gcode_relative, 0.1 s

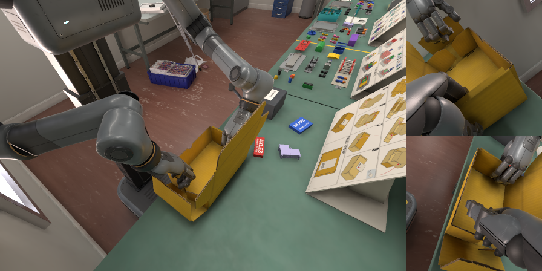R 408 -150 894, -7 -33 -94, 30 89 -34, 0, tips 67 95 79, 27 81 105, 6 88 113, -16 79 106. L 458 120 828, 0 -1 -100, 0 100 -1, 4, tips 16 -42 122, 25 -62 124, 6 -64 124, -14 -64 120. Base. Camera 664 -266 1347, -45 51 -73, 80 60 -6

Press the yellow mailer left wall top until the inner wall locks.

T1 G91 G1 X11.7 Y1.3 Z-2.1
T2 G91 G1 X0.0 Y0.0 Z0.0 A0.0 B0.0 C0.0 S0.0
